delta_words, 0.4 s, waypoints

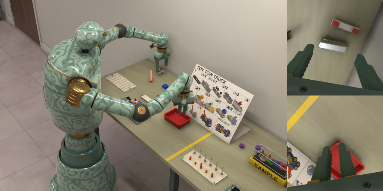R 205 1258 1586, 0 100 -1, -99 0 -16, 14. L 121 1345 2220, 0 100 1, 75 -1 66, 72. Base. Camera 1410, 0 58 81, 100 0 0

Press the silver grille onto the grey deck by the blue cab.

R right 0 L right 2 down 47 near 7 tipaway 0 close 8 B500500500
